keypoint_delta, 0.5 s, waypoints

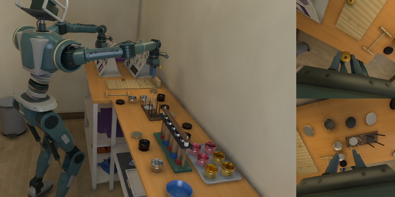R 84 603 1707, 1 100 -1, 32 -2 -95, 42. L -301 596 1984, 0 100 0, 54 0 -84, 29. Base. Camera 830, 4 41 91, 100 -9 0

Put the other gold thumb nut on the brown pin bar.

R502501498500499501499499500 L502500498483499525514499477 B511525562
